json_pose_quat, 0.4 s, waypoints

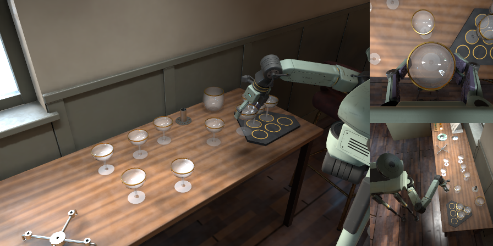R 672 -42 229, 38 1 -93, 1 -100 0, 89. Base. Camera -70 813 900, 68 -49 -55, -60 -80 -1
{"arm": {"position": [0.672, -0.042, 0.229], "rotation": [0.002, -0.981, -0.007, -0.193], "gripper": 0.089}, "base": [0.000, 0.000, 0.000]}

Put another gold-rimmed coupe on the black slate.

{"arm": {"position": [0.696, -0.183, 0.199], "rotation": [-0.018, -0.978, 0.080, -0.193], "gripper": 0.081}}
